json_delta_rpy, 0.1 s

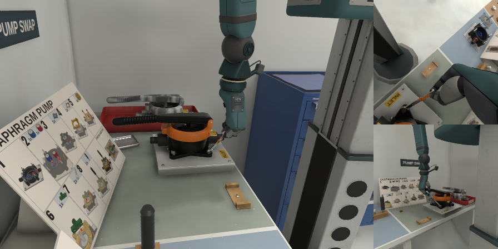R 321 126 172, 16 -58 -80, -17 78 -60, 0, tips 13 43 122, 17 51 124, 7 45 62. Base. Camera 455 800 478, -3 -92 -39, -100 2 4

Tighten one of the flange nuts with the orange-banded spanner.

{"arm": {"position": {"x": 7.8, "y": 0.9, "z": -0.1}, "rotation": {"roll": 0.0, "pitch": 0.0, "yaw": -3.8}}}
